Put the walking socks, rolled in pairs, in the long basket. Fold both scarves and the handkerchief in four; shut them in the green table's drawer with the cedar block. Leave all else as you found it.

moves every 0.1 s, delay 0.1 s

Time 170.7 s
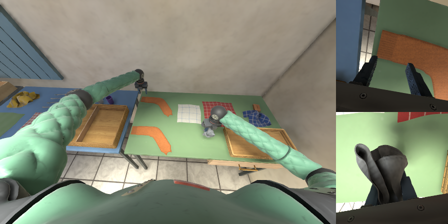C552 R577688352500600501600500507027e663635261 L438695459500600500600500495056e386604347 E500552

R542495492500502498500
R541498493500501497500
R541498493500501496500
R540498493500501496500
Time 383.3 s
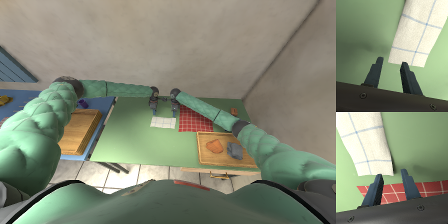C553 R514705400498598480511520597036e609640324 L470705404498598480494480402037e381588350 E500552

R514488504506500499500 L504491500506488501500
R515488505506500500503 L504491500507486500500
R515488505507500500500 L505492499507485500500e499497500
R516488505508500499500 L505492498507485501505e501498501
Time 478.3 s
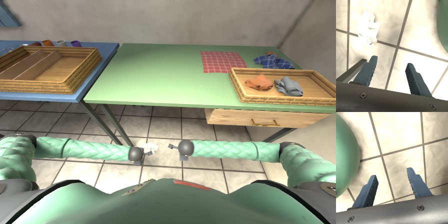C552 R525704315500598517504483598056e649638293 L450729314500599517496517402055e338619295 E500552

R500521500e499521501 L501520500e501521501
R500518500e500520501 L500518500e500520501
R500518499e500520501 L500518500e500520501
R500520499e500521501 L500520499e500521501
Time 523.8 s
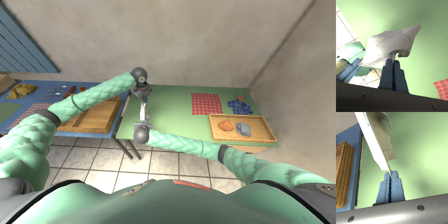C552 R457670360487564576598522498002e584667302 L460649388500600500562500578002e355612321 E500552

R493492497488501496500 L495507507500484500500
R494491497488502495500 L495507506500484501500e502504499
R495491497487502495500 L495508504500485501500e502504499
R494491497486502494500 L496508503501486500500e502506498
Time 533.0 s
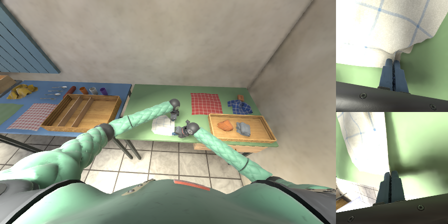C552 R510713357441578520579561496002e632663257 L511715392499600500504500600002e406647324 E500552

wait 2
L499499499
R499500499 L499501499500500499500
L499503499
R499500499 L499504499
L499504499500501500510
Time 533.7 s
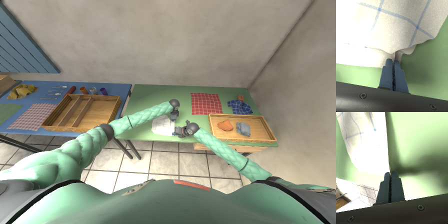C552 R510714357441578520579561496002e632664257 L511716392500600500504500600002e406648323 E500552

L499502501500501500507
L500501503500500500513
L500501504
L499500504500500500519
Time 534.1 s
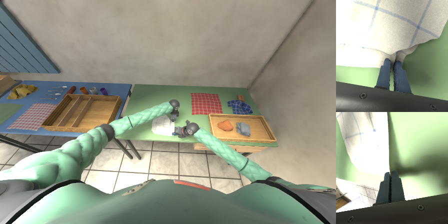C552 R510714357441578520579561496002e632664258 L512717393500600500504500600008e407648324 E500552

L499500505
L499500505500500500509
L498500505
L498500504500500500508
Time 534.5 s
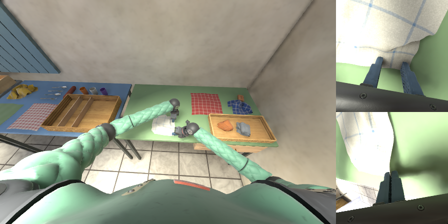C552 R510714357441578520579561496002e632664258 L512717396500600500505500600036e408647325 E500552

L499500504
L499500504500500499507
L499500504
L499501503501500500505
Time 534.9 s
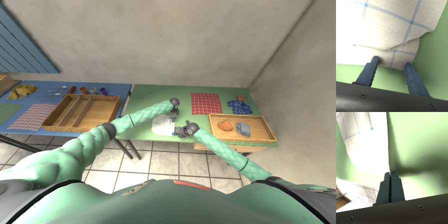C552 R510714357441578520579561496002e632664258 L512717397500600500505500600050e408647326 E500552

L499501503
L499500502
L499500501500499500497
L499500501500500500490
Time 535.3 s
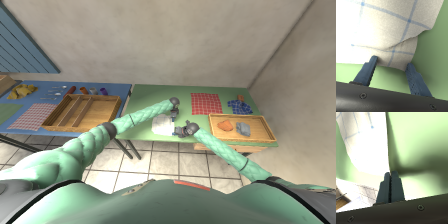C552 R510714357441578520579561496002e632664258 L512717399500600500505500600055e409647326 E500552

L499500500500500500490
L499500499501500500509
hold
hold
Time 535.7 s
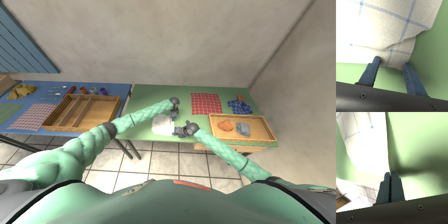C552 R510714357441578520579561496002e632664257 L512717399500600500505500600050e409647326 E500552

R499498499500499500510
R498497499500499500516 L500500499500499499500
R498496500500500500500
R498495499500501500508
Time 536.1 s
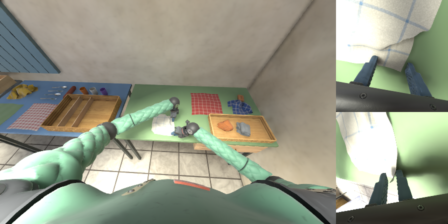C552 R509713357440578519579561497018e632663258 L512717399500600500504500600055e409647326 E500552

R501495499 L499499498
R504495499500500500504 L499498498e502497504
R509495499 L499494499
R511494499500500500504 L499489500
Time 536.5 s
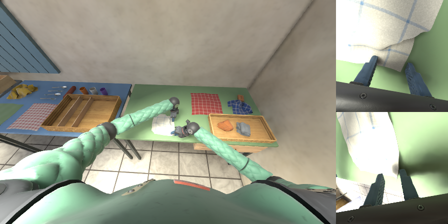C552 R511712357440578520579561496030e634662257 L512717399500600500504500600054e408646326 E500552

R511491498 L499483499
R509488498500500500506 L499480499
R506484498 L499479499
R502483499 L499481499
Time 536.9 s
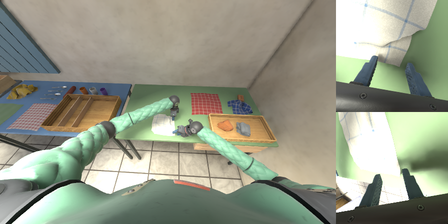C552 R515709357440578520579561496040e637660257 L511711399501600500504500600054e407645327 E500552

R500489499 L499488499
L499495499
R499498499
hold
hold
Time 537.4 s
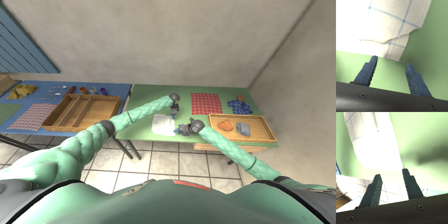C552 R516704357440578520579561496040e639659257 L512706399501600500504500600054e406644328 E500552

hold
R498498500500500499500 L498498499500503500500
R496497500500500498503 L497497500500506500500
R494496500499499496500 L495496501500509500500e499492507
R493496500498499495500 L494495500500512500497e498491508
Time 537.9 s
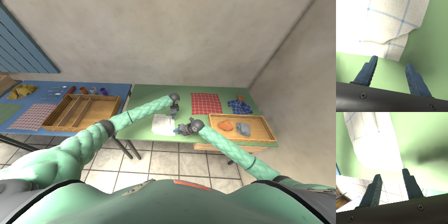C552 R515704357442579519580560496040e637660259 L511706399501600500509500600054e405642329 E500552

R492495500497500494500 L494494501500514500500e497491508
R492496500497500494500 L494494501500515500500e498491508
R491495501498500494500 L493495501500516500497
R491496500498500494503 L493495500500515500495
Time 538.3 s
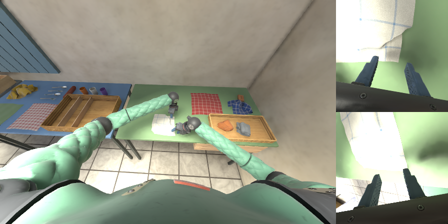C552 R512702357449584516585553494043e633661264 L509704400500600500530500595048e402639331 E500552

R491496500497500493500 L494495500500515500500
R491496500497499493500 L494495501500516500500
R491497500497499494500 L494497501500516500500
R490497501497500494503 L494497501500516500495
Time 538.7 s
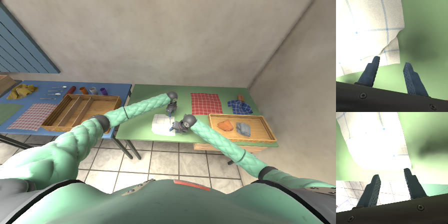C552 R509701358457589512589544493046e628662271 L506703400500600500552500586046e400636333 E500552

R491498501497500493500 L494497500500515500500e497491507
R490498501498500493500 L493497500500516500500e497490507
R490499500498500494500 L493498501500515500500e498492506
R490499500498499494500 L494498501500516500497e499493505
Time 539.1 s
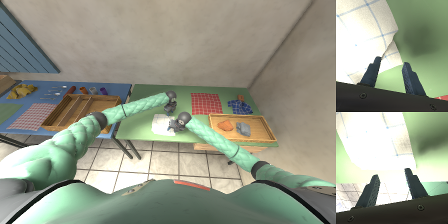C552 R505701358465593508593535491049e622664277 L504702401500600500570500571041e397632335 E500552

R490499501498499493500 L495499500500516500500e499493505
R490499501498499493503 L495499500500516500500
R490500501499499493500 L495500500500515500500
R490500501499499493504 L494500500500515500496
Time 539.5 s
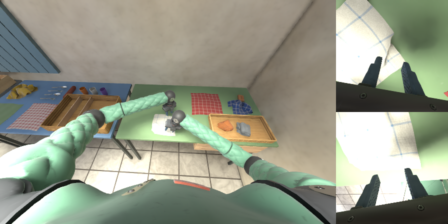C552 R501701359475597505596526492051e616664284 L502703401500600500585500553038e395629336 E500552

R489500501499498493500 L494500501500515500500
R489500501499498494500e483498520 L495500501500516500500
R490502501499499494500 L496501500500516500500
R490502502499499493500 L496502500500515500497
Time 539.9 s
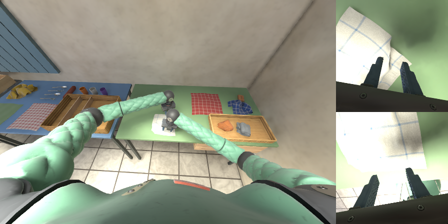C553 R497702360484599503599516494053e610664291 L500703402500600500595500531034e394626337 E500552

R489502500499499493500 L496502500500515500500
R489502501499499493503 L495502500500515500500
R489502501499499494500 L495502500500514500500e501494505
R491502501499499495500 L496502500500513500500
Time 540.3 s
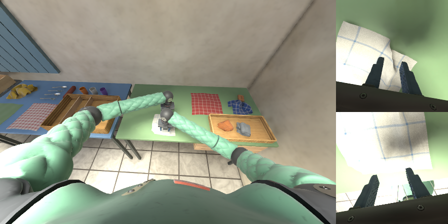C553 R492704361494600501600506495053e602664296 L498705402500600500600500510031e392624338 E500552

R493501501499499496500 L498501500500510500500
R496500500499499497500 L499501498500507500500
R498500499
hold
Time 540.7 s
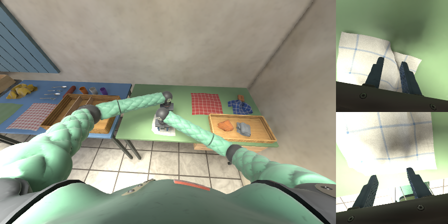C553 R490704361500600500600500496056e599664298 L498706402500600500600500497031e392623338 E500552

hold
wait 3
R501498499 L501499499
hold
hold
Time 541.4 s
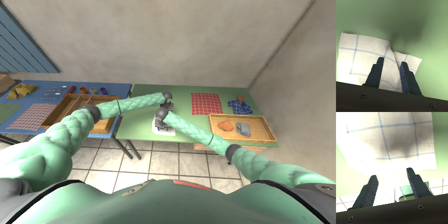C553 R490704361500600500600500496056e599664299 L498706402500600500600500496031e392623338 E500552

hold
L502498498500498500500
R500499498 L503499496500495500500
R500499497 L505500494500491500500
R500499497 L506501494500488500503
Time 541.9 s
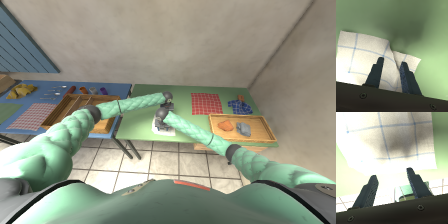C553 R490705361500600500600500496056e599664298 L498706402500600500600500501031e393624338 E500552

R500499497 L506502494501486500500
R499499496 L506503494501485500505
R499499496 L506504494500484500500
R499499497 L505506494500484500500e510509497
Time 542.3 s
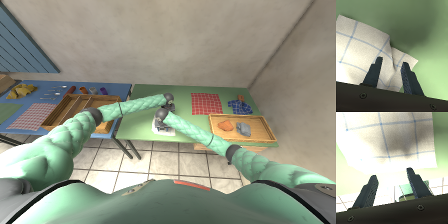C553 R489705360500600500600500496056e599664298 L501708399500600500598500522036e394629335 E500552

R499499497 L504507496500484500500e509508497
R499498496 L502508497500485500500e509509497
L501510497500489500500
R500499497 L500510498500493500503
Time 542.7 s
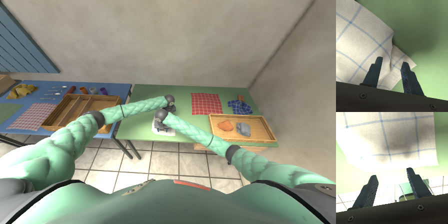C553 R489705359500600500600500496056e598665298 L502712398500600500590500543036e396632334 E500552

L500509499
R499499498 L500508500
L501505499501500500500
hold
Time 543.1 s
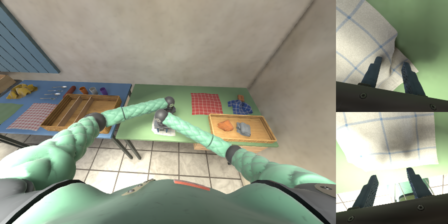C553 R489705358500600500600500496056e598665297 L502716398500600500588500547039e397634333 E500552

hold
L500498499
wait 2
L500499499
L500500499
L500501499
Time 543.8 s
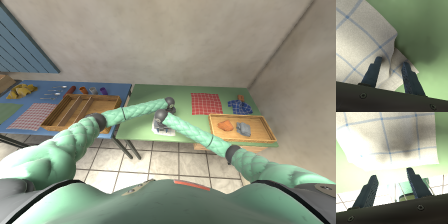C553 R489705358500600500600500496056e598665297 L502716398500600500588500547039e397634332 E500552

L500502499
L500502499
L500502499
hold
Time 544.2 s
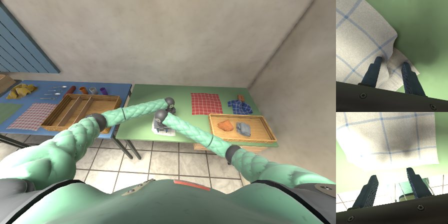C552 R489705358500600500600500496056e598665298 L502717398500600501588500547039e397634332 E500552

hold
L501502499500500500507
L503503500
L504502500499499500514
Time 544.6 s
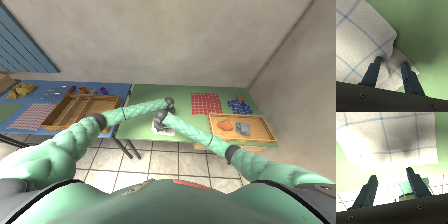C552 R489705359500600500600500496056e598665298 L502717399500600500588500547039e398634333 E500552

L504502501
L503501501500500500507
L504501500
L504501500500500501506
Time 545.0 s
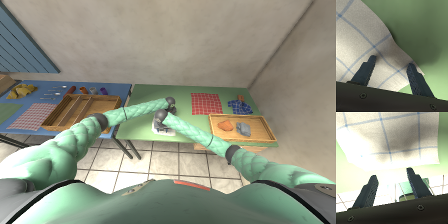C552 R489705359500600500600500496056e598665298 L504717399500600500588500548060e400635333 E500552

L503501501
L502502500500500500503
L502503500
hold
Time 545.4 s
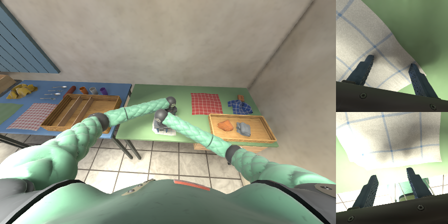C552 R489705359500600500600500496056e598665298 L505717400500600500588500548069e401635334 E500552

L501502499
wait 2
R501499499 L500497498
R501500500 L500493498
R501502501 L500489499500501500500
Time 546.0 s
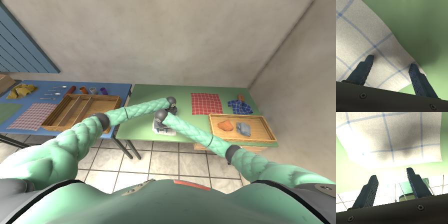C552 R489705359500600500600500496056e598665298 L505717400500600500588500548069e401635334 E500552

R501503501 L500487499500503500497
R500503501500501500500 L499490500500508500500
R500503501501502500500 L497494500500513500500
R500504502501502500500 L495496501500515500497
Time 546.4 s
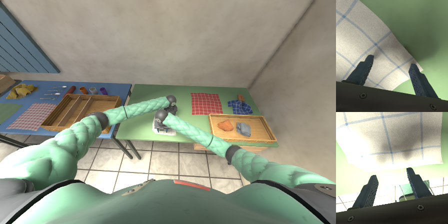C553 R489706359500600500600500495056e598665297 L505713400500600500592500540066e399632335 E500552

R501504502500502500500 L494497502500515500496
R500503502 L493497503500515500500e499491507
R500503502500502500500 L491497503500515500497e498490507
R500503501 L489497504500515500500
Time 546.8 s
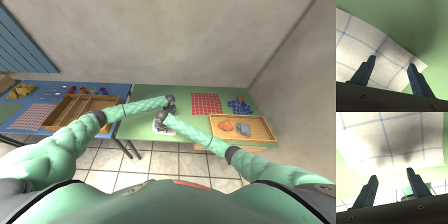C553 R489709361500600500600500493056e597666297 L502712401500600500598500518059e397628337 E500552

R500503501500502500500 L488498504500515500500
R500502501 L487499504500514500500
R501501500500502500500 L488498504501512500497
R501501500 L490498503501510500500
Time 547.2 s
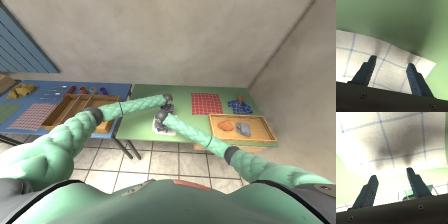C553 R489710361500600500600500490056e597666296 L497712403500600500600500497056e393625337 E500552

L493498502500507501500
L496499501
L499499500500501500500
hold
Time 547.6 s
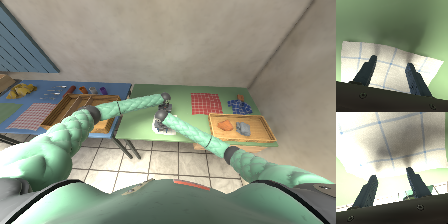C553 R489711362500600500599500489056e597666296 L494712404499600500599501489056e392625337 E500552

R500499499
hold
R501501500 L501500499
R502503500 L502501499
R502505501 L502503500
